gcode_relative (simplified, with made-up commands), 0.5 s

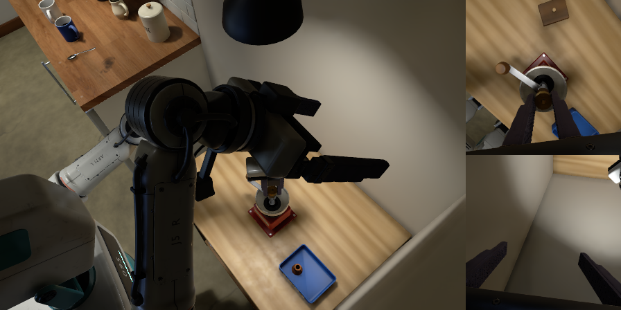R 554 -142 699, 77 -18 -62, 8 98 -18, 128. L 564 31 198, 0 0 -100, 86 -50 0, 28. Base. Camera 325 -302 1092, 20 48 -85, 84 -53 -10

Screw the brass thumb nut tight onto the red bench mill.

T2 G91 G1 X0.2 Y-0.2 Z-4.3 A0.0 B0.0 C0.0 S0.0
